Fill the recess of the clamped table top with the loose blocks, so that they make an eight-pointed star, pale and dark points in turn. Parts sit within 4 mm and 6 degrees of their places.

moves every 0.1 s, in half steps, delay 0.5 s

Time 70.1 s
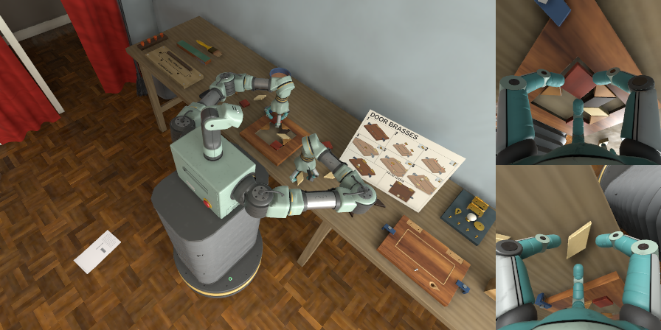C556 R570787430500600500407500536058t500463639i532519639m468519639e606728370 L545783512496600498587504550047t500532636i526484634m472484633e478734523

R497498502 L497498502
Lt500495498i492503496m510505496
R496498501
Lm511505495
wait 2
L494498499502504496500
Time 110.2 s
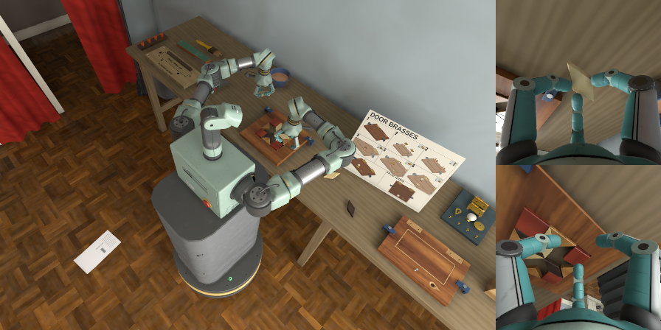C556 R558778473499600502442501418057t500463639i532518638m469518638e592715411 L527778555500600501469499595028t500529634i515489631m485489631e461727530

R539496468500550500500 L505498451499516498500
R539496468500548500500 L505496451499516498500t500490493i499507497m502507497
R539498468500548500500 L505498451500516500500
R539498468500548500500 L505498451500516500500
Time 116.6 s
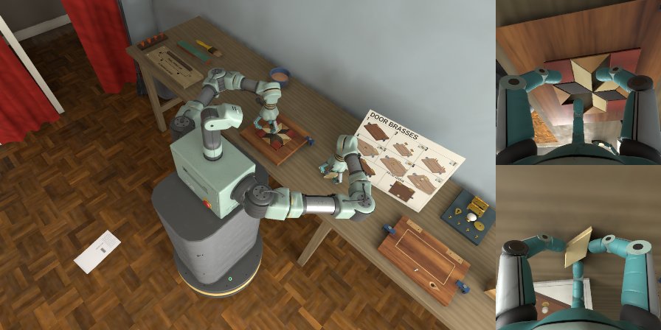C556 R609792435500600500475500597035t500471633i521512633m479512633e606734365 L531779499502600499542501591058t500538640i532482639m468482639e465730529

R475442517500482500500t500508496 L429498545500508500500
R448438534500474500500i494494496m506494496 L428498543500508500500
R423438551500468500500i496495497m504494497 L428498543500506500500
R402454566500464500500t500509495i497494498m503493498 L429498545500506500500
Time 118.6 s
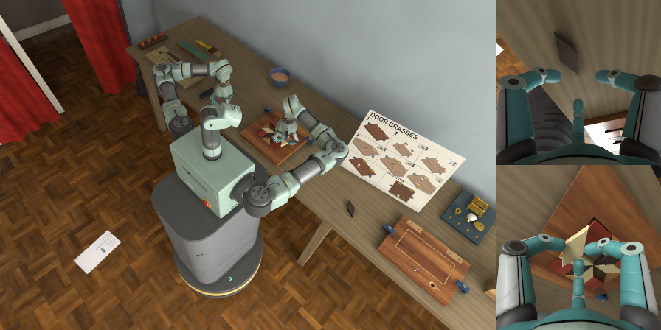C556 R547780479500600499415500553029t500470634i515510632m484510632e585725423 L472782537500600500561500579058t500537639i532481639m468481639e402728525

R499498498 L500496497
hold
hold
hold
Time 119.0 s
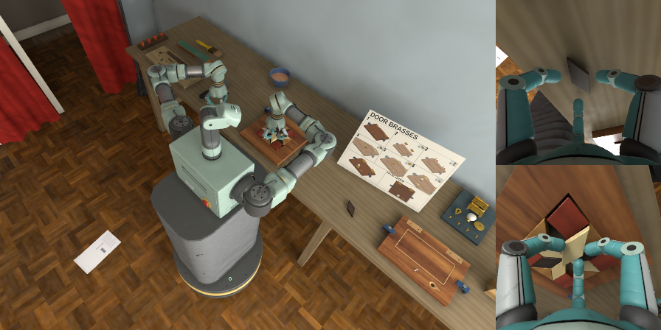C556 R539783485500600500409500540029t500471634i516510632m483510632e580727428 L467787540500600500563500578058t500537639i532481639m468481639e399729524

hold
R503498493 L502496496
L504496495
hold
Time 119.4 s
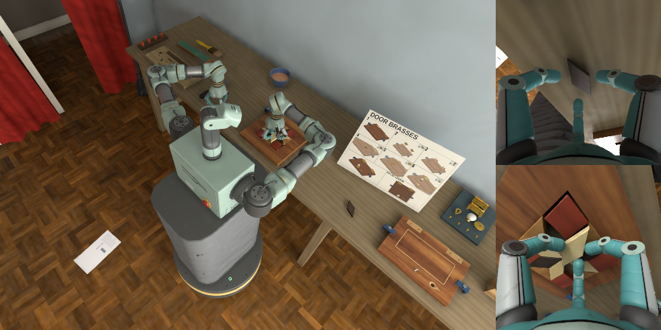C556 R538783485500600501408500539030t500471633i517509632m483510632e580727428 L467787541500600500564500577058t500537639i532481639m468481639e399729524

hold
hold
hold
R498498497503496508500
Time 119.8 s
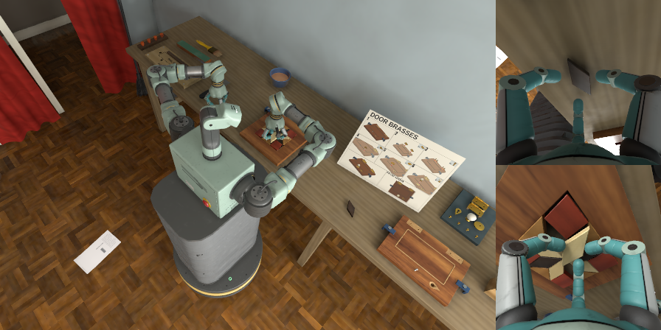C556 R539783485500600501408500539030t500471633i517509632m483510632e580727428 L467787540500600500564500577058t500537639i532481639m468481639e399729524

R495502496507492514500
R498504494512492524500
R504506495514496527500
R508504494510498522500
R508502494505500511500
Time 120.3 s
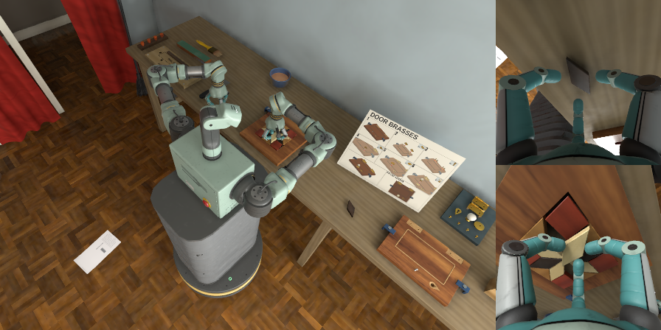C556 R539783485499600501408499539030t500471633i517509632m483510632e581727427 L467787540500600500564500577058t500537639i532481639m468481639e399729524

R503502498497500492500
R496504498490500478500
R493506500486500469500
R494506499487500468500
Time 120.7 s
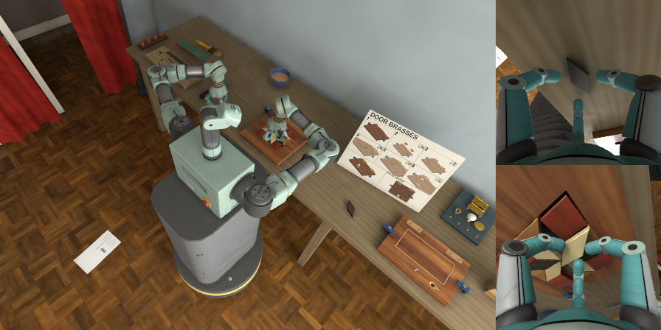C556 R538785485485599507408484535030t500471633i517509632m483510632e585734422 L468787540500600500564500577058t500537639i532481639m468481639e399729524

R496508498490500475500
R498508497
hold
hold
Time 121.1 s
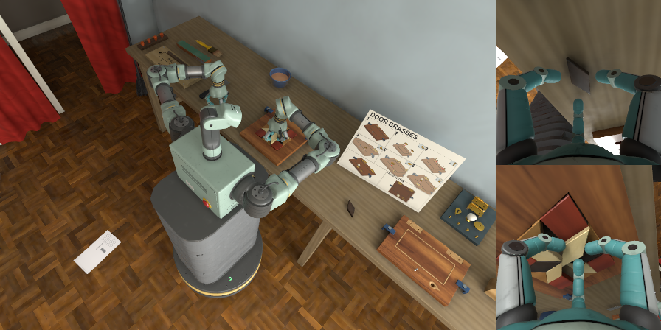C556 R539785484491600504407490535030t500471633i517510632m483510632e584733423 L467787540500600500564500577058t500537639i532481639m468481639e399729524

R500498497
hold
hold
Rt500506497i499497499m501496499 L498512497t500496496i496502494m504502494
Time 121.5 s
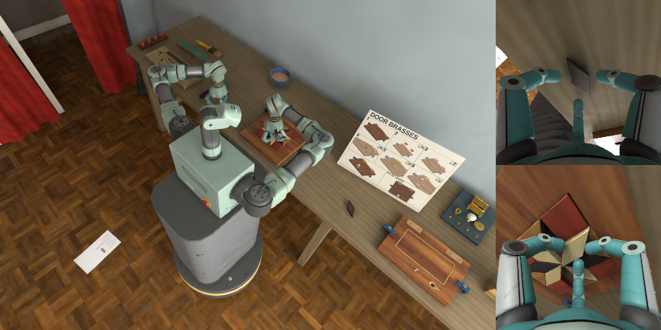C556 R538787485504600499407505536030t500471633i517509632m483510632e579728429 L467787540500600500564500577058t500537639i532481639m468481639e399729524

R500496497t500501500i499500500m501500500 L498524497502498499500t500495494
R500494497t500498502i501501500m499501500 L499530496i496502495m504502495
R500490497t500497504i503501500m497501500 L500524497i496503498m504503498
R500482497t500495506i506503500m494503500 Lt500499499m504503499
R501472494t500492509i514508506m486507506 L500504497i496503500m504503500
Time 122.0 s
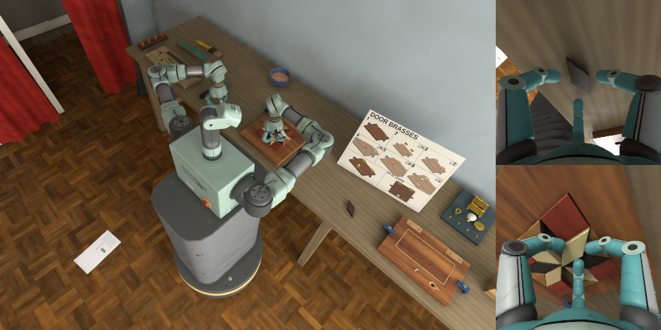C556 R538787485504600499407505536030t500471633i517510632m483510632e579728429 L467787540500600500564500577055t500536638i531482637m469482637e399729524

R506460488501498502500t500495504m488507506 Lt500497500i496502500m504502500
R517452476501496502500t500497500 Lt500497500i496502500m504502500
R538458457501492502500t500498498 Lt500497500i496502500m504502500
R559470434500490500500t500501497 Lt500495500i496502500m504502500
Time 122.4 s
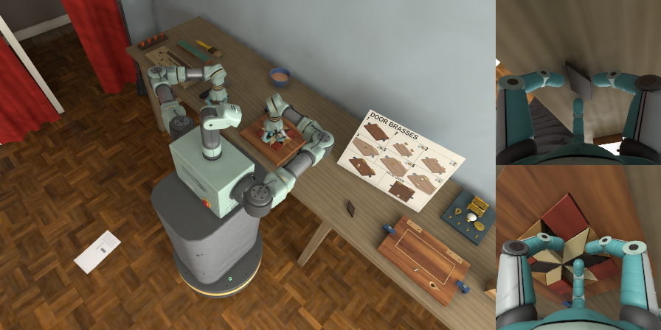C556 R538786485504600499407505536036t500467637i520511632m480512632e579727429 L467792540500600500563500578044t500532633i525485632m475485632e399730524

R575484416500490500500t500500498 Lt500495500i496502500m504502500
R583492406498490501500t500502498 L500494497t500499499i499501499m501501499
R587498401500490503500t500500499 L500486497t500497498i495504497m505503497
R588498399500490503500 L500474497500502500500t500494496i492506494m508506494
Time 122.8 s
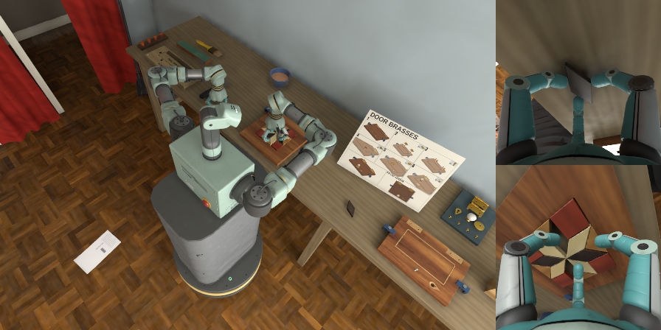C556 R541779482504600499406504534058t500462641i532518638m469518638e582722426 L467793540501600500563500578035t500529632i521488632m479488632e399730524

R588498399500490500500 L510456493500506500500t500493497i492506495m508506495
R588498399500492500500 L524442486500510500500
R588498399500492500500 L551436472501514502500t500492496i495506496m505506496
R588498399498490501500 L574440459501518502500i496506497m504506497
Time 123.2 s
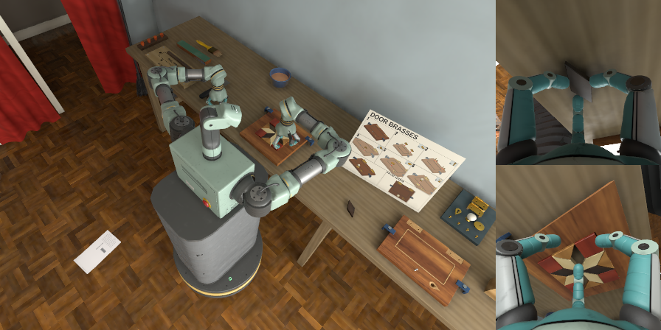C556 R555778467503600500404503528057t500463638i532518638m469518638e593721410 L467792540500600500563500578032t500527632i519488632m481488632e398730524

R588498399498490501500 L597454447501520502500
R588498399498490501500 L608468442500520500500
R587498401500490500500 L613482438500520500500
R587496401501490502500 L615492437499520498500i498507497m502507497
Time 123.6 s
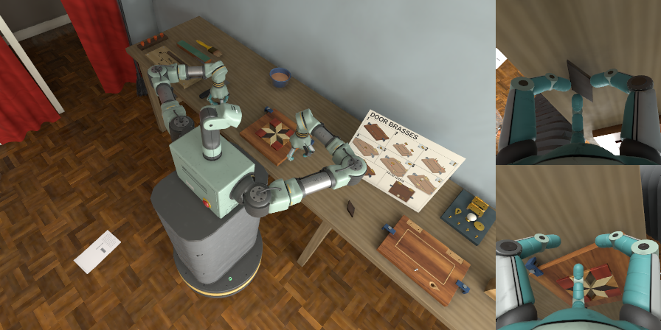C556 R570778450503600500403503523057t500463638i532518638m469518638e602720388 L471784538501600500567499575029t500528633i516488631m484489631e401728525

R587498401501490502500 L615496437500520500500
R588498399500492500500 L613500438500520500500
R588500399500490500500 L613500438500520500500
R587502401500490500500 L614502440499518498500
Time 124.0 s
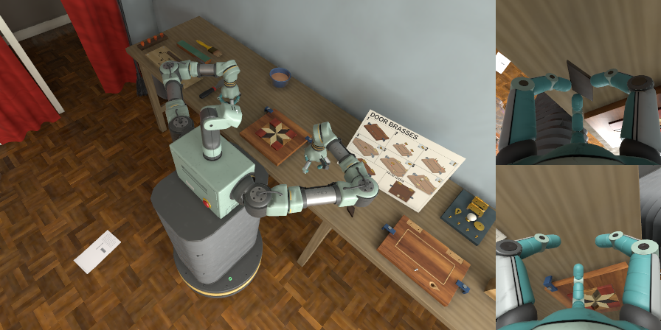C556 R585778433502600500401502517057t500463638i532518638m469518638e606720366 L488778529500600501575500566029t500528634i516489631m484489631e418726530

R587508401498490501500 L614504440499518498500t500490494i498506498m502506498
R586514403498490501500 L613508441499520498500
R583524408500490500500 L607512443502520499500
R575530416500490500500 L597518447502520499500
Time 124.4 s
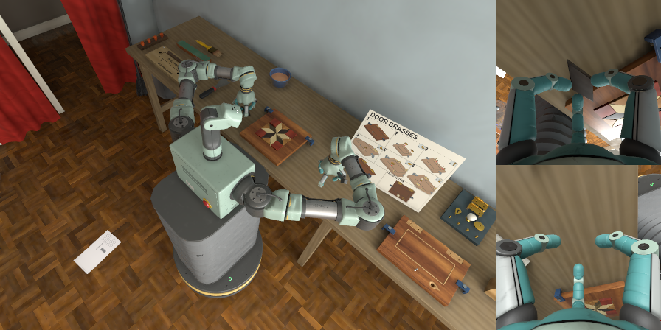C556 R598778419501600500401501512057t500463638i532518638m469518638e605720351 L506778520500600501581500558029t500529634i516489631m484489631e434726533

R556536434500492500500 L574520459502518499500i499507498m501507498
R537534455500492500500 L549520473499516498500
R516524477 L525514487
hold
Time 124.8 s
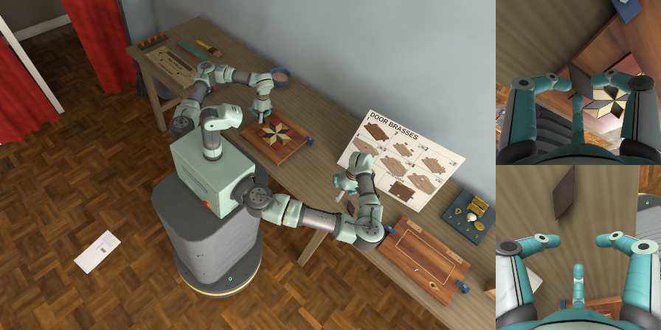C556 R613780402500600500400500506057t500463638i532518638m469518638e601721334 L525779510500600500587500548029t500529633i516489631m484489631e456726531

L499500498
hold
hold
hold
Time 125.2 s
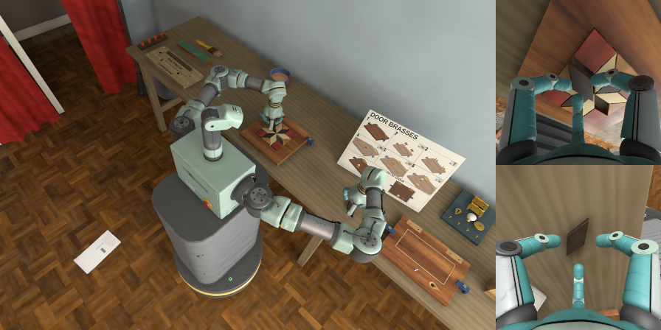C556 R623786391499600501400499501057t500463638i532518638m469518638e597724325 L538783503500600500592500539029t500529633i517489632m484490632e471728527

hold
R497496502 L494498502
hold
hold
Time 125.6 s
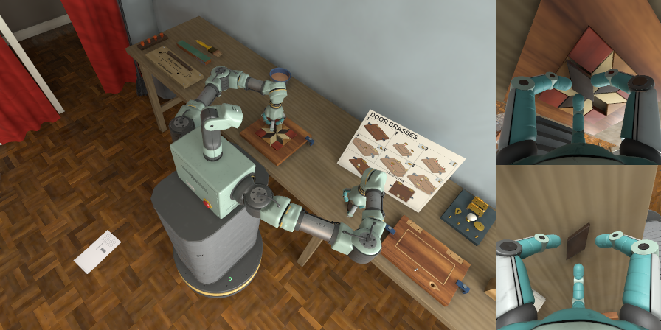C556 R624787390499600501400499500057t500463638i532518638m469518638e597725325 L539783503500600500592500538030t500529633i517490632m483490632e472728526

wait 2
L498500501503500498500
L497502502507500495500
L496506501508500494500
L496508501
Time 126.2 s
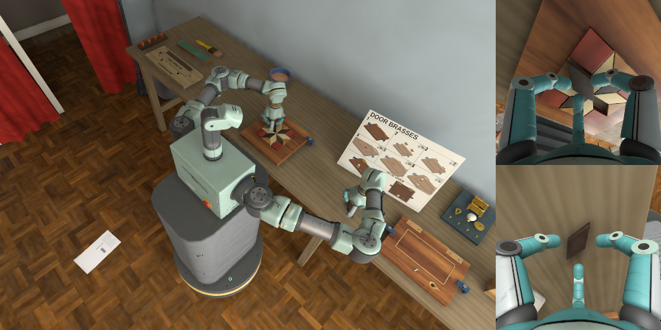C556 R623787391499600501400499500057t500463638i532518638m469518638e597724325 L538783503500600500592500538030t500529633i517490632m483490632e472728526

L497510500
L497512500
L497510500
L497508500500498500500
hold
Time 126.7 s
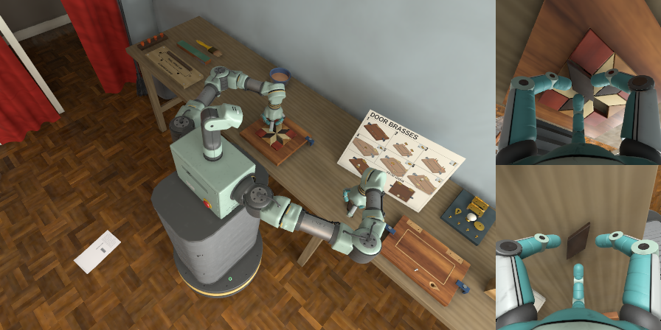C556 R623787391499600501400499500057t500463638i532518638m469518638e597724325 L538784504503600504592496538030t500529633i517490632m483490632e471729527

hold
hold
R496496501
hold
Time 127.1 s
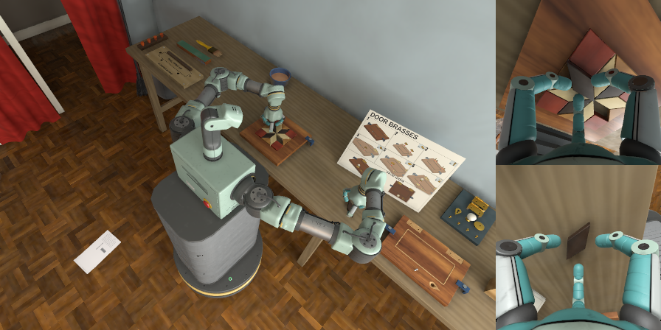C556 R623787391499600501400499500057t500463638i532518638m469518638e597724325 L539786504503600504592496538030t500529633i517490631m482491632e471730527

Rt500502499i498499497m502499497 Lt500491495i499504499m502504498
R496508501499500498500t500505495i496498495m504497495 Lt500496498i499502499m501502499
R496522501499498498500i496498495 L496496501t500501501i501500500m499500500
R496528501t500503496i496498497m504498497 L497494500t500502503i502499500m498499500
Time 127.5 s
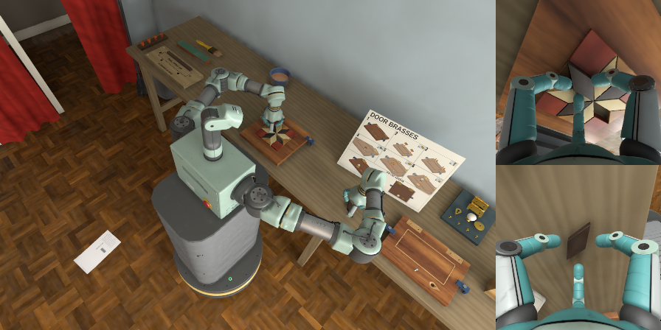C556 R623787391499600501400499500057t500463638i532518638m469518638e597724325 L539787504503600504592496539030t500530633i517490632m482490632e471731527

R498522501i496498499m504498499 L497492500t500503504i503498500m497498500
R498512501t500502500i495498500m504498500 L497484500t500507508i511493504m489493503
R497504500t500503500i495498500m504497500 L497474500t500508507i512492506m488492506
Rt500503500i496497500m504497500 L495458503502500496500t500506503
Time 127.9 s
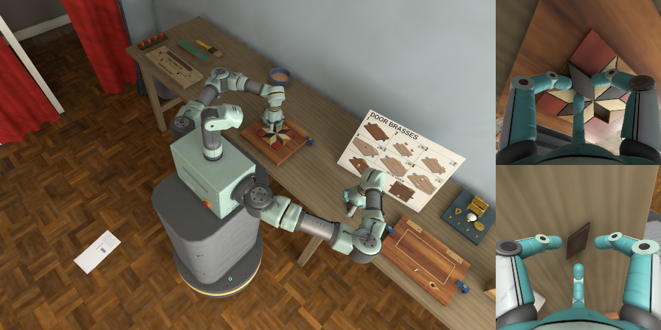C556 R623789391500600500400500500049t500467634i528516634m472516634e597725325 L538787504503600504592496539031t500530633i518491632m482490632e471731527

Rt500503500i496497500m505497500 L493444507504500492500t500500497i505497503m495497503
Rt500504500i496497500m505498500 L489432515505498487500
Rt500506500i495498500m505498500 L484422526506498484500t500498497
R498496501499500498500t500501499i498499499m501499499 L480422534505496482500t500499498
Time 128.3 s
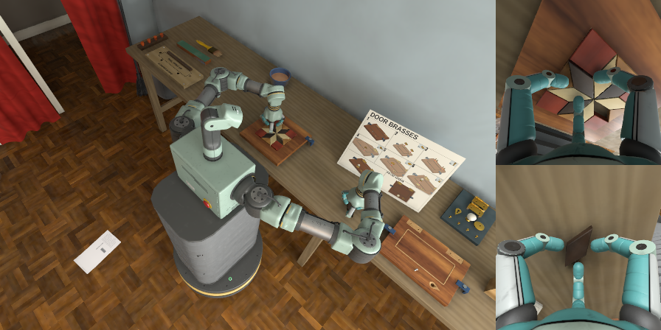C556 R623792391500600500400500499040t500469633i523514633m476514633e597726325 L538785504503600504592496539050t500537642i527485635m473485635e471729527

Rt500503497i495497496m504496496 L477424540505496482500t500501500
R498490501t500506496i492494494m508494494 L477438540505496482500t500501500
R496476501t500507497i492494494m509494494 L475452542507498483500
R490458507500498500500i494494496m507494496 L475470542507498483500
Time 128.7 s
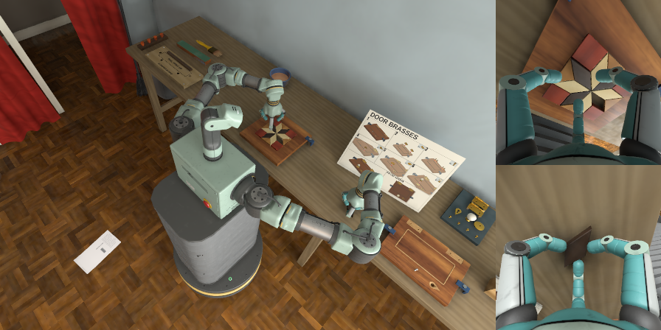C556 R623792391500600500400500499033t500472633i520512633m481512633e597726325 L538776505508599506591490539057t500537639i531482638m469482638e469725527

R481444518500496500500t500508496m505494496 L474482543507496483500
R464438542500492500500i496494497 L475492544505496482500
R445438565500490500500 L476496543505496482500
R426450586500488500500i497493497m503493497 L476500543505498482500
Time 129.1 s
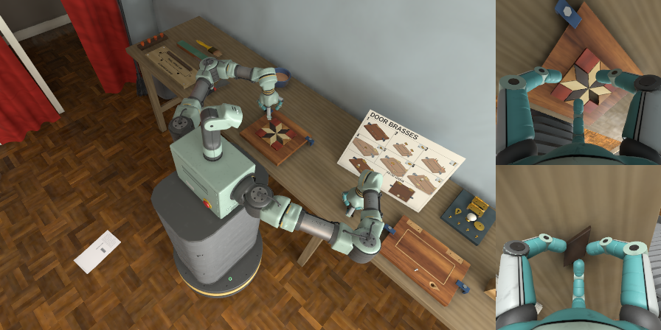C556 R623791391500600500400500499030t500472633i517512631m484511632e597726326 L534764513519598510589478541057t500537638i531482638m469482638e458719530

R416464597500490500500e527474584 L475500542506498481500
R411480603500490500500e527482595 L475500542506496481500
R409490604500490500500e525488607 L475498542506496481500
R409496604500488500500m502493497e522496609 L475498542505496482500
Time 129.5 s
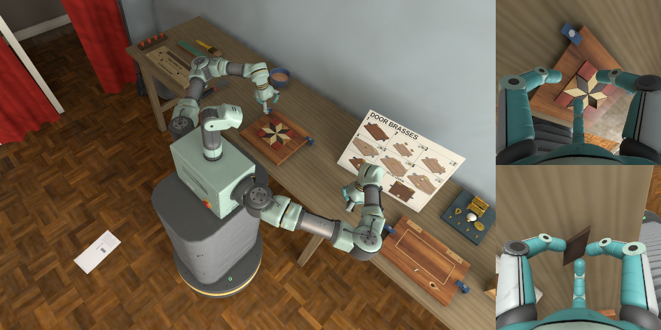C556 R618782397500600500400500495029t500471633i516511631m485511631e599723329 L531762520529595514585468542057t500537638i531482638m469482638e448721532

R409498604501488502500 L475498542505498482500
R411498606501488502500 L475498542505498482500
R409498604501488502500t500510494i498493498m501493498 L475498542506498481500
R409498604500488500500 L477498540506496481500
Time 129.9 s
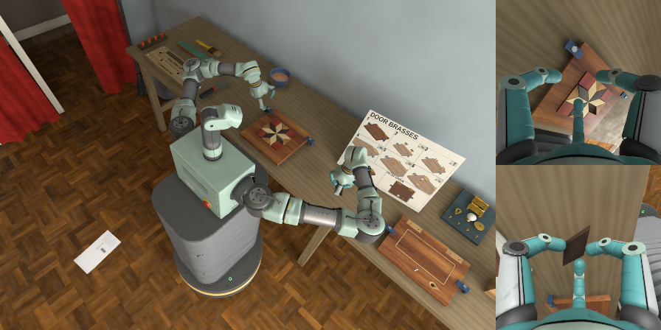C556 R604778414501600499401501489029t500471634i516511631m485511631e603719344 L527762528539590518580457542057t500537638i531482638m469482638e438725533

R411498603500490500500 L477500540506496481500
R411498603500490500500 L478498542505496482500
R411498603503490500500i500493498 L478498542505498482500
R411498603503488500500 L477498540505498482500
